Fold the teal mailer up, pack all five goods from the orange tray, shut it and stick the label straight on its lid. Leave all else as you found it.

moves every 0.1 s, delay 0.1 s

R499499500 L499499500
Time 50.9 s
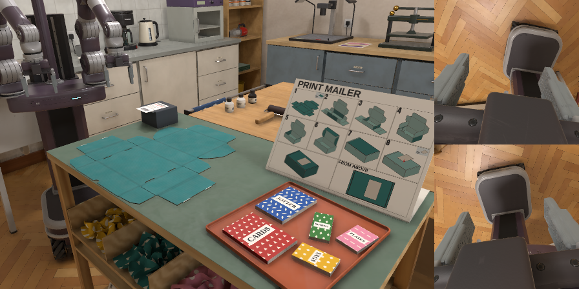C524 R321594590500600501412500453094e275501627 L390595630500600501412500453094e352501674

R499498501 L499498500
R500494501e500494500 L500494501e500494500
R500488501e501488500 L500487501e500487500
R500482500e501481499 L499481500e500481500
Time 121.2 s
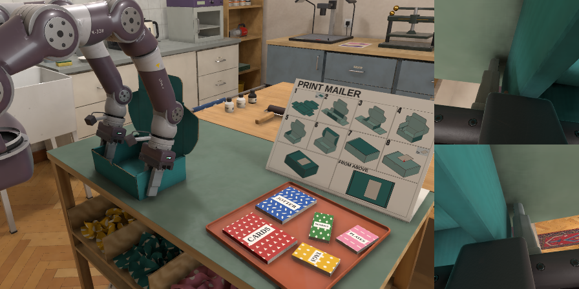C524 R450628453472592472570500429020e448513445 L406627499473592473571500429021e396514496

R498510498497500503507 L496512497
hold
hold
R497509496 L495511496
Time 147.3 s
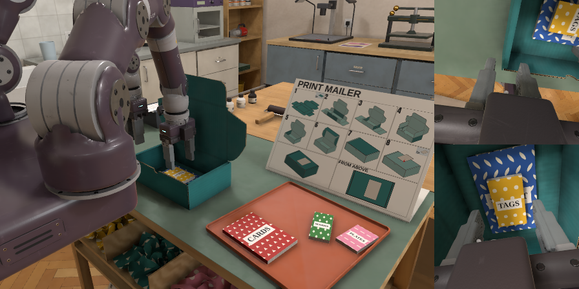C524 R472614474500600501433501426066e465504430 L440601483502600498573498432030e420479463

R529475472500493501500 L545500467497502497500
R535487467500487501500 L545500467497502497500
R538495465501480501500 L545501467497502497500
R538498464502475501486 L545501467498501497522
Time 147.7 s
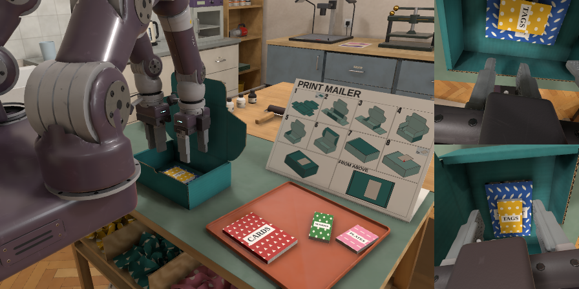C524 R485605463499600502443501418066e473492422 L458602470503600495571494430030e431481455

R535500461503472501500 L547500469497501497500
R533501457505469500500 L548499470495501498500
R531504455508466499500 L548499472493500499500
R529508454509465497500 L547499471493500500500
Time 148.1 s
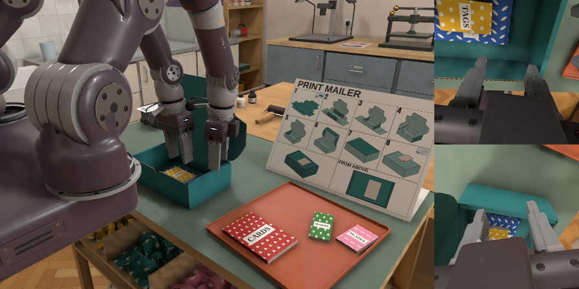C524 R501605449493600502471499404052e485489415 L476603455509600497568491427052e439484445

R524512451512462497500 L547499474490500501500
R500498507503499498500 L498498499497499501500
hold
hold
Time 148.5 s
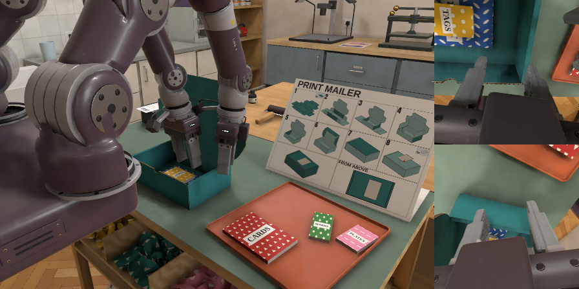C524 R504604446489599497475494403052e489489413 L480603452513599502567492426052e442484440

L500499499497500502500
L499499499
L498499500
L495499500
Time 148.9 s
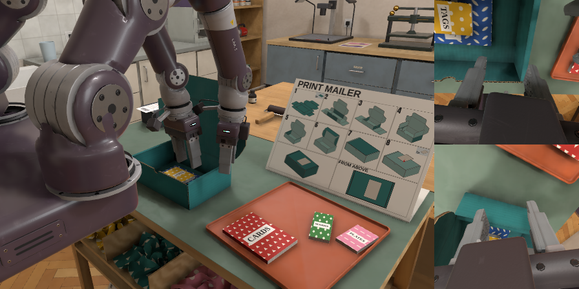C524 R504605446491600500478498402052e489489413 L480603452512599499567492426052e442484441

R500499498 L491499500
R505499495 L486500499
R511497489 L484500499
R520496480501498500500 L486500499
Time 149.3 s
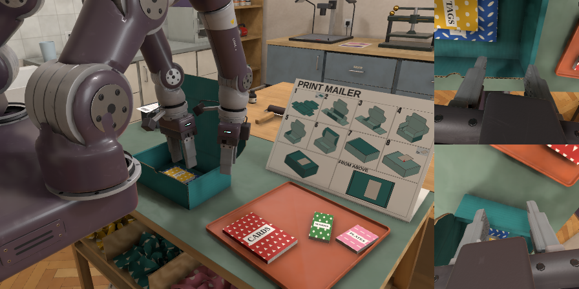C524 R505605445492600500479498402052e490489412 L476603452511599499567492426052e441484441

R527496472502494500500 L491500499
R530498466504486500500 L495500499
R529500463505479499500 L499500498
R526504461506473499500 L503499495
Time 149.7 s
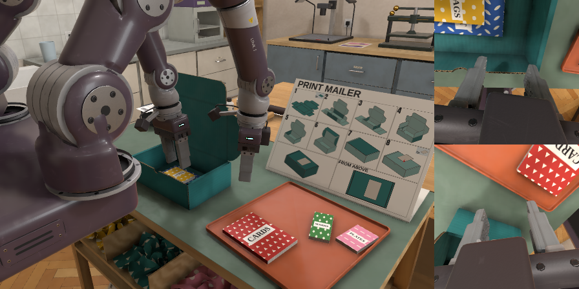C524 R518604431491599505497504400052e499486402 L473603452511599499567492426052e440483441

R523507460507470499500 L509499490
R521512458508468498500 L518499482499500500500
R517517457508468497500 L525499475498501500500
R513523457508470497500 L529498472497501499500
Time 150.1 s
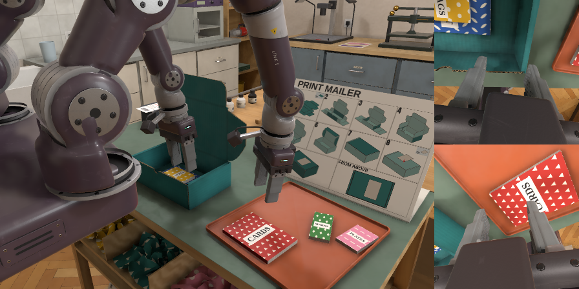C524 R527609414489599512540516410052e508489391 L480603445511599498567491426052e443484437

R509525460507474497500 L531498470496501499500
R506523467505481497500 L532499470495501499500
R504517476503488498500 L531501471495501499500
R502510486501494499500 L531504472495501498500
